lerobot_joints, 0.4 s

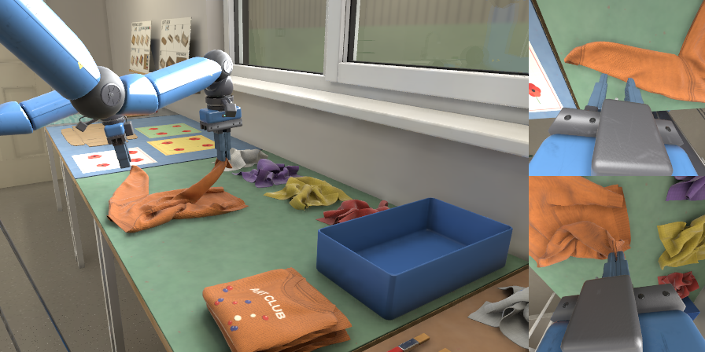R joints -19 35 68 -1 -100 -71, 614 -31 917, 5 0 -100, 100 0 5, 4. L joints 10 -4 109 1 -96 -29, 440 276 852, 16 1 -99, -32 -94 -6, 34. Torso joints 723. Base. Camera 140 -965 1209, 51 80 -32, 84 -54 0
{"right_j1.pos": -19.4, "right_j2.pos": 34.6, "right_j3.pos": 67.7, "right_j4.pos": -1.0, "right_j5.pos": -99.7, "right_j6.pos": -70.8, "right_grip.pos": 4, "left_j1.pos": 10.3, "left_j2.pos": -3.8, "left_j3.pos": 109.4, "left_j4.pos": 1.2, "left_j5.pos": -96.2, "left_j6.pos": -29.2, "left_grip.pos": 36, "t1.pos": 722.6, "forward.pos": 0.0, "left.pos": 0.0, "turn_left.pos": 0.0}

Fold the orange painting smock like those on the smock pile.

{"right_j1.pos": -19.4, "right_j2.pos": 34.6, "right_j3.pos": 67.7, "right_j4.pos": -0.9, "right_j5.pos": -99.7, "right_j6.pos": -70.9, "right_grip.pos": 2, "left_j1.pos": 1.7, "left_j2.pos": -5.3, "left_j3.pos": 109.5, "left_j4.pos": 0.3, "left_j5.pos": -98.9, "left_j6.pos": -16.5, "left_grip.pos": 36, "t1.pos": 722.6, "forward.pos": 0.2, "left.pos": -0.1, "turn_left.pos": 0.0}
